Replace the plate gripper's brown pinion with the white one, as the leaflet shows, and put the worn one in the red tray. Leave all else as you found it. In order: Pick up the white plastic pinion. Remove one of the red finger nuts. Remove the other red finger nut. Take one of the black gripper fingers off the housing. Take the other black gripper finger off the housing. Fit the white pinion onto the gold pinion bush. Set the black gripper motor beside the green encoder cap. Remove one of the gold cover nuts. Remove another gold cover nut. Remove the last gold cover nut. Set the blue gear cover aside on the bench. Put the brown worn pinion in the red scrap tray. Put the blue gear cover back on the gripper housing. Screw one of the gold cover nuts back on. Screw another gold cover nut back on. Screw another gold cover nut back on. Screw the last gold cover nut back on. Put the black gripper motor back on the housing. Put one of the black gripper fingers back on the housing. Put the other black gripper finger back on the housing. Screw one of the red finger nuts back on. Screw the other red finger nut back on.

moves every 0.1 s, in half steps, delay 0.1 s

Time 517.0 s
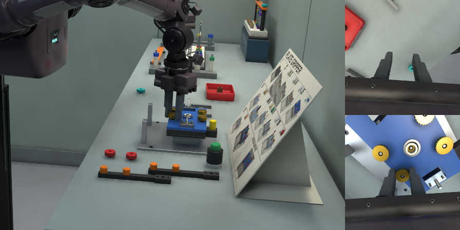C518 R508612587500600500574500433024e461520533 L509586683500600500417500444036e452510730

hold
R496498498
hold
R496498498500496500514
R496498498500498500513
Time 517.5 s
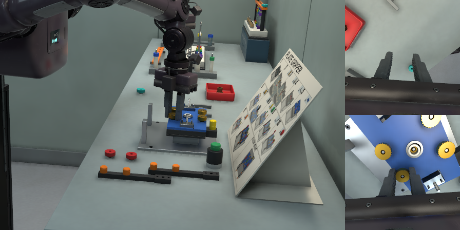C518 R508612587500600500584500446023e461519533 L509586683500600500417500444036e452510730

hold
hold
hold
R498484498
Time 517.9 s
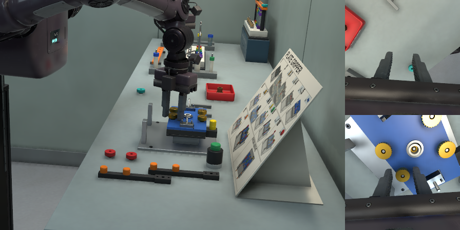C518 R508611587500600500584500446037e461519533 L509586683500600500417500444036e452510730

R498470498e493478508
R498474500e493478508
hold
hold
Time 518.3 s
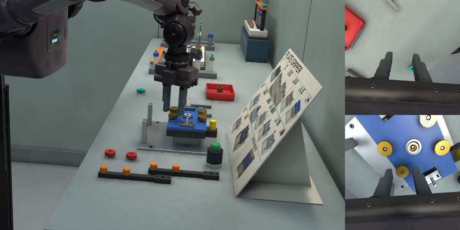C518 R508607587500600500584500446036e460516534 L509586683500600500417500444036e452510730

hold
hold
R503478488500502498520
R512460475500506498500e486472501
